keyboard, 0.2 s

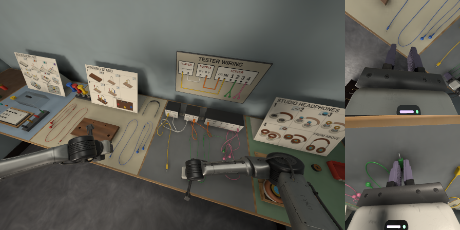R 94 721 97, 0 100 0, -99 0 11, 8. L -322 556 190, -7 95 30, 97 -1 26, 30. Base. Head 0 54. Camera 736, 0 81 58, 100 0 0

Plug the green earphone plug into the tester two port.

R> a1 r7 w1 e1 x8
